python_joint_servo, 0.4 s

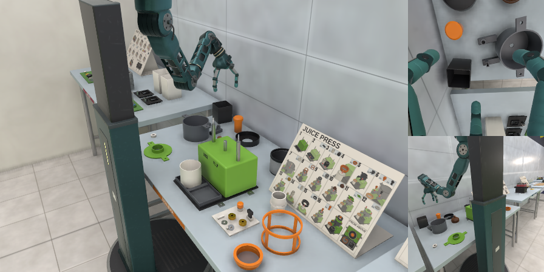R joints -34 29 99 -38 -105 -131, 492 195 264, 0 0 -100, -84 54 0, 120, tips 0 -68 153, 59 34 152, -59 34 153. Torso joints 731. Base. Camera -408 -1240 860, 42 78 -46, 87 -49 -2
arm.servo_j([-0.586, 0.499, 1.731, -0.661, -1.837, -2.294])
arm.gripper.move(0.120)
arm.move_thumb(0.000, -0.068, 0.153)
arm.move_index(0.059, 0.034, 0.152)
arm.move_middle(-0.059, 0.034, 0.153)
torso.move(0.731)
base.move(0.000, 0.000, 0.000)

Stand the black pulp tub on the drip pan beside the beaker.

arm.servo_j([-0.586, 0.507, 1.739, -0.663, -1.849, -2.304])
arm.move_index(0.059, 0.035, 0.152)
torso.move(0.689)
